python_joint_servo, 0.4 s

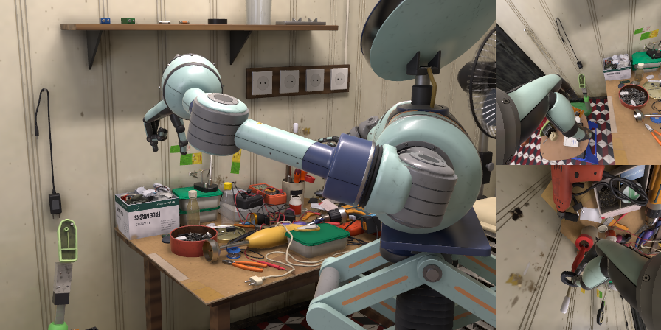R joints -5 63 66 46 79 -70 136, 335 -918 241, 91 -39 13, 21 18 -96, 0, tips 15 40 124, 16 58 126, 7 45 62, -10 43 56. L joints 105 2 -84 67 -101 73 -127, 614 -132 367, -8 -14 -99, -95 31 3, 48, tips 15 -4 124, 15 -89 126, 6 -44 74, -10 -40 66. Torso joints 112. Camera 104 1147 651, 23 -94 -23, -97 -24 0
right.servo_j([-0.081, 1.100, 1.155, 0.807, 1.387, -1.229, 2.374])
right.gripper.move(0.000)
right.move_thumb(0.015, 0.040, 0.124)
right.move_index(0.016, 0.058, 0.126)
right.move_middle(0.007, 0.045, 0.062)
right.move_ring(-0.010, 0.043, 0.056)
left.servo_j([1.835, 0.042, -1.460, 1.174, -1.759, 1.267, -2.217])
left.gripper.move(0.048)
left.move_thumb(0.015, -0.004, 0.124)
left.move_index(0.015, -0.089, 0.126)
left.move_middle(0.006, -0.044, 0.074)
left.move_ring(-0.010, -0.040, 0.066)
torso.move(0.112)

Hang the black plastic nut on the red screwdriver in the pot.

right.servo_j([-0.056, 1.051, 1.118, 0.814, 1.385, -1.191, 2.344])
right.move_thumb(0.017, 0.056, 0.118)
right.move_index(0.019, 0.041, 0.119)
right.move_middle(0.007, 0.044, 0.063)
right.move_ring(-0.010, 0.042, 0.056)
left.move_thumb(0.015, -0.005, 0.124)
left.move_ring(-0.010, -0.040, 0.065)
